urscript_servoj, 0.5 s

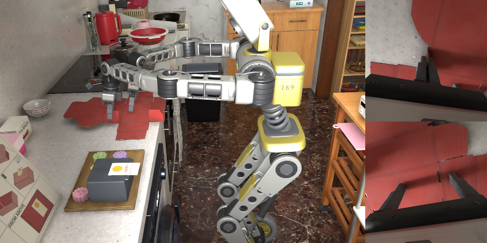R joints 85 23 -83 74 -104 85 -135, 571 -104 16, 21 2 -98, 10 -100 0, 99. L joints 92 1 -89 36 -96 85 -139, 625 59 40, 16 2 -99, 9 -100 0, 3. Torso joints 369. Base. Camera 174 1308 684, 11 -88 -47, -99 -10 -5
servoj([1.4906, 0.3964, -1.4491, 1.2913, -1.8194, 1.4880, -2.3533]) # right
rq_move(25) # right
servoj([1.6067, 0.0135, -1.5555, 0.6337, -1.6688, 1.4898, -2.4323]) # left
rq_move(248) # left
set_torso([0.369])
set_base([0.000, 0.000, 0.0000])

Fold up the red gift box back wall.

servoj([1.4669, 0.3770, -1.4753, 1.2601, -1.8448, 1.4698, -2.3403]) # right
rq_move(23) # right
servoj([1.6048, 0.1797, -1.5530, 1.0422, -1.6595, 1.5309, -2.2033]) # left
rq_move(246) # left
set_torso([0.368])
